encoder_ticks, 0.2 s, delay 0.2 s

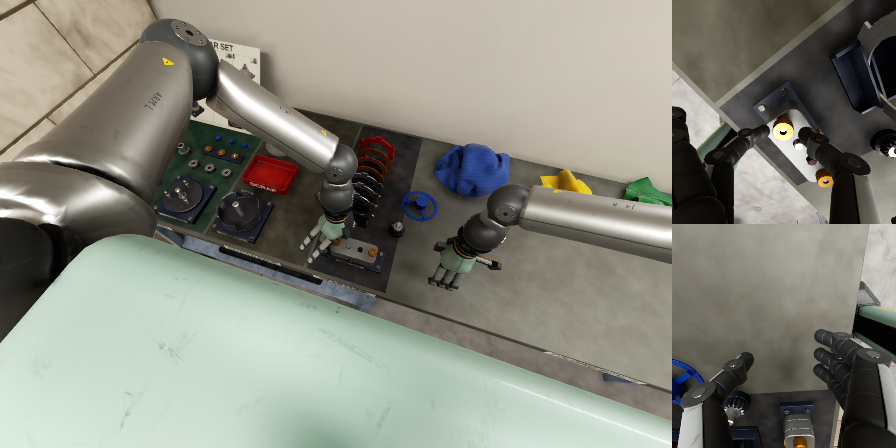R joints 80 37 -116 105 -60 -16 -24, 435 -186 930, 0 0 -100, -100 -1 0, 70, tips 0 -45 145, 23 43 147, 0 43 147, -23 43 147. L joints 88 24 -127 108 -54 -13 -49, 419 123 940, 1 0 -100, 77 -63 1, 32, tips 0 26 145, 23 -102 129, 0 -24 147, -23 -103 129. Torso joints 931. Base. Head 19 62. Camera 117 20 1638, 44 15 -88, 33 -95 0
2958,2467,727,3247,1361,1863,1773,70,0,-45,145,23,43,147,0,43,147,-23,43,147,3050,2318,608,3276,1429,1900,1496,32,0,26,145,23,-102,129,0,-24,147,-23,-103,129,931,0,0,2048,2264,2754

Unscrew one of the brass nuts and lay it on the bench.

2959,2468,728,3248,1360,1863,1774,70,0,-44,145,23,43,147,0,43,147,-23,43,147,3056,2319,602,3279,1438,1903,891,33,0,26,145,23,-102,130,0,-24,147,-23,-102,130,930,0,0,2048,2264,2754
